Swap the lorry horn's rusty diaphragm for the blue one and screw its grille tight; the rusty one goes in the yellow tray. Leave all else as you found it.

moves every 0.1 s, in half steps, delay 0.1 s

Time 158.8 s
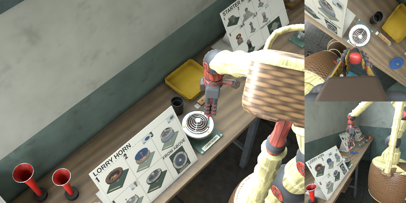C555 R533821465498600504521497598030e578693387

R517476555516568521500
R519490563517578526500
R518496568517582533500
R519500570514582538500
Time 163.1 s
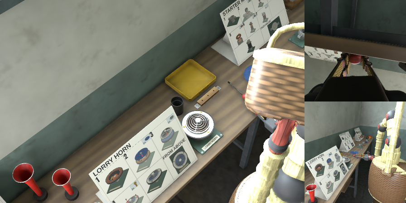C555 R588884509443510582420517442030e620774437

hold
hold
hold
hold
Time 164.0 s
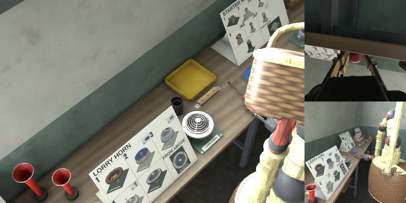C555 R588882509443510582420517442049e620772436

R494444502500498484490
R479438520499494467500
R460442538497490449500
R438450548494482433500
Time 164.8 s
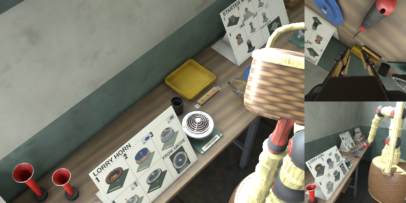C555 R569864519451557566465557425039e598735425

R418476450478454435500
R440480454480460449500
R459486463482470465500
R468492465484474473500
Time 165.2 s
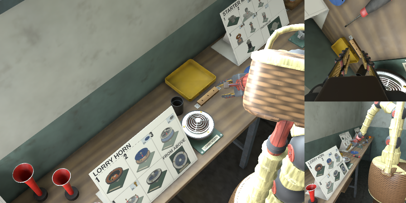C555 R552859509467585541517548414039e582714422

R470492465485474475500
R470490465484472477500
R469490463484472479500e467476523
R471492460484472479500
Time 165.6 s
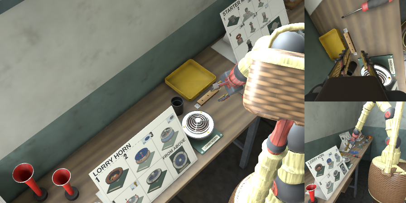C555 R545857503476593527542535416039e575705427

R474488455484472479500
R473488453484468477500
R457482439481454474500
R441474420478440471500
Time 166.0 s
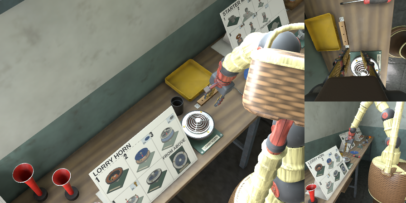C555 R537854492487599511567516428039e568702425

R436474416483434474500
R441482419489438482500
R454498436495452491500
R472510456499466496500
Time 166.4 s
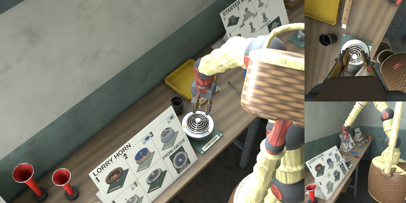C555 R524850477500600501593500463039e559701418

R488518478498482501500
R498516492
R501510498
hold
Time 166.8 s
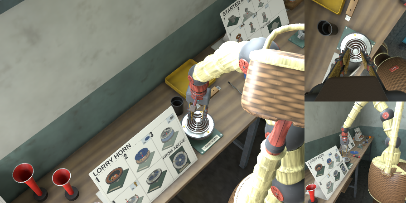C555 R522854474500600500596500471039e557702419

hold
hold
hold
hold
R506498500
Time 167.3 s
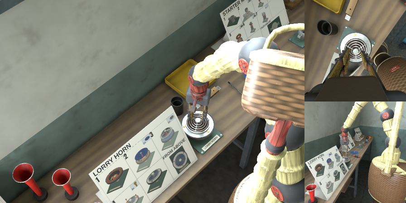C555 R522854474500600500596500470039e557702419

hold
hold
hold
hold
hold
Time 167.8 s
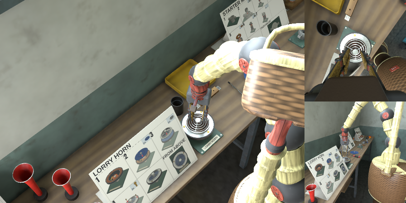C555 R522854474500600500595500470039e557702419

hold
R504500499
R504504499
R504510499
R504514499
R504516499
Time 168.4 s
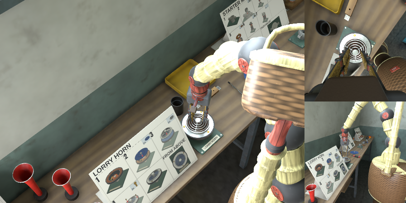C555 R522856474500600500595500470039e556703421

R502514499
R501510498
R501504498
R503500497
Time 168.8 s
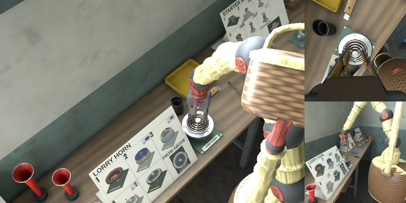C555 R522860474500600500595500470039e555705423

R504498499
R504498499500500500461
hold
hold
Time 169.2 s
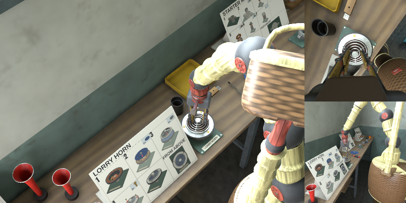C555 R522860474500600500595500470039e555705423

hold
hold
hold
hold
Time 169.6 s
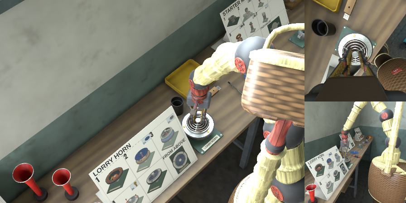C555 R522860474500600500595500470023e555705423

hold
hold
hold
hold
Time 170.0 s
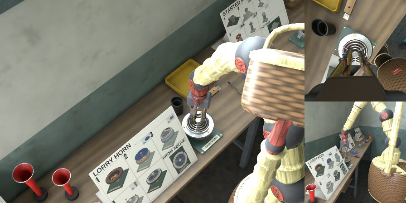C555 R522860474500600500595500470022e555705423

hold
R502494499
R502492499
R502488499
R501486498
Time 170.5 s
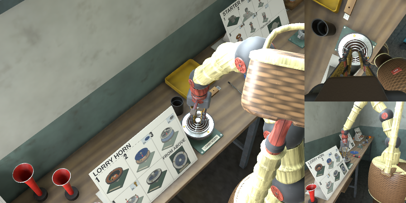C555 R522860474500600500595500470022e555705423

R501488498
R504490499
hold
R502494499
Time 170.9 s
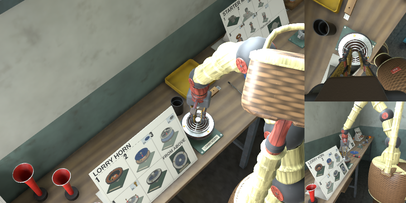C555 R522858474500600500595500470022e556704421

hold
hold
R504492499
R504486499
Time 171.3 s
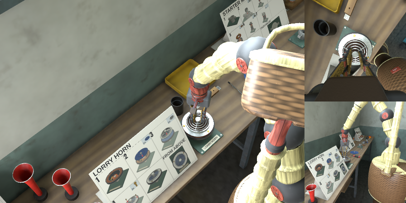C555 R522857474500600500595500470022e556704421

R502478499
R501474498
R501474498
R504478499
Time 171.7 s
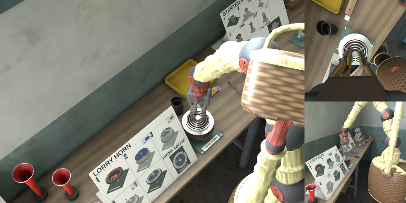C555 R522853474500600500595500470022e557702419

R504486499
hold
hold
R510490508
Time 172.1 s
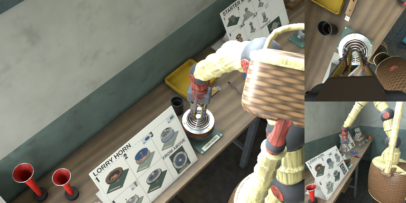C555 R522852474500600500595500470022e558701418

R523482515
R545472529
R563470543
R579476555
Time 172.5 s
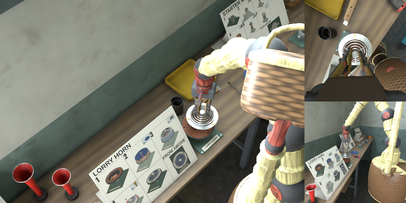C555 R531847480499600500596500470022e563700418

R586490564
R586512566
R583530563
R570550554
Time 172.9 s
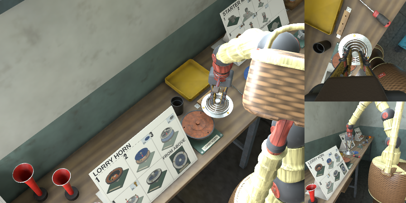C555 R549850494499600499595501470022e570703427

R557564541
R538578525
R521580515
R509568504
